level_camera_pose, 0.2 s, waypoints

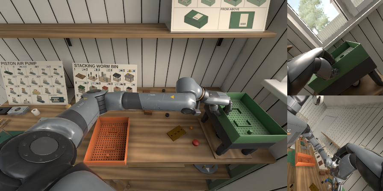R 332 173 83, -44 82 37, -63 -58 52, 24, tips 16 26 124, 25 67 124, 6 67 125, -13 40 66. L 342 406 334, 46 89 1, -89 46 2, 0, tips 17 -39 123, 24 -56 124, 6 -55 125, -14 -43 57. Base. Head 30 42. Camera 614, 0 67 74, 100 0 0
R583543271456582537437442552024t500500500i500500500m500500500r500500500 L585601333546589501411546502000t500500500i500500500m500500500r500500500 B500500500 E500500

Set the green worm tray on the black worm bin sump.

Rt500499500i500501500 L585600333546589500411546502002t500501500i500498500m500498500
